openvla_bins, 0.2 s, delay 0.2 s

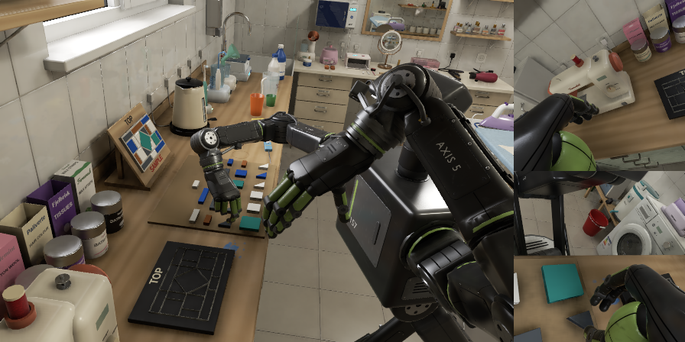R -86 126 1150, -7 87 48, 62 42 -67, 25, tips 15 27 124, 24 67 125, 6 67 125, -10 40 66, -21 39 59. L 75 71 588, -7 87 48, 98 -3 20, 96, tips 15 12 123, 21 -106 124, 4 -106 125, -13 -107 122, -28 -104 102. Base. Camera 725, 7 -87 -48

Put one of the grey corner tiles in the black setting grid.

128 137 133 128 128 128 75 128 128 128 128 128 128 128 128 128 128 128 128 128 128 128 128 128 128 128 128 128 255 128 128 128 128 128 128 128 128 128 128 128 128 128 128 128 128 128 128
